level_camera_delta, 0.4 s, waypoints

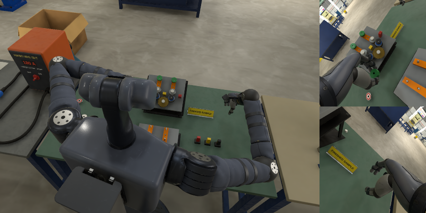R 414 807 731, 0 100 0, 1 0 100, 48, tips 15 15 124, 24 78 126, 6 78 125, -10 40 65, -21 39 59. L -39 764 715, 0 100 0, -61 0 -79, 23, tips 15 -25 124, 24 -63 126, 5 -63 125, -10 -43 56, -22 -42 51. Base. Camera 938, 3 74 67, 100 -4 0

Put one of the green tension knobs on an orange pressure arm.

R500499500500500500501t500499500i499500499m500500500r500500500l500500500 L589481421499521500485t503481495i498511497m500506497r500501500l501501500 B500500500
